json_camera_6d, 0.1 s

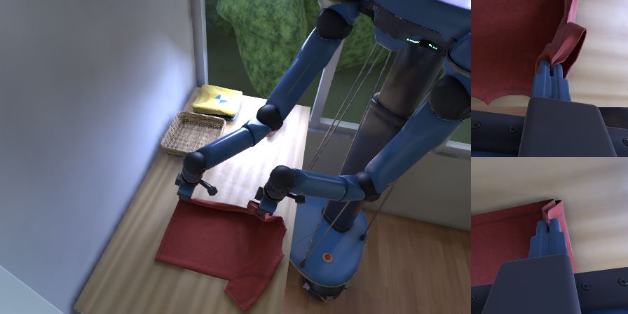R -186 145 1172, -26 55 79, 26 -75 61, 3. L 93 181 1083, -18 53 83, 33 -76 56, 3. Base. Camera 1036, 3 -66 -75
{"right": {"position": [-0.186, 0.145, 1.172], "rotation": [-0.929, -0.367, -0.051, 0.262, -0.747, 0.611], "gripper": 0.003}, "left": {"position": [0.093, 0.181, 1.083], "rotation": [-0.927, -0.375, 0.035, 0.328, -0.760, 0.561], "gripper": 0.003}, "base": [0.000, 0.000, 0.000]}

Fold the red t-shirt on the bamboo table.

{"right": {"position": [-0.188, 0.153, 1.168], "rotation": [-0.921, -0.381, -0.077, 0.264, -0.758, 0.597], "gripper": 0.000}, "left": {"position": [0.087, 0.204, 1.072], "rotation": [-0.889, -0.456, 0.043, 0.405, -0.739, 0.539], "gripper": 0.000}, "base": [0.000, 0.000, 0.000]}
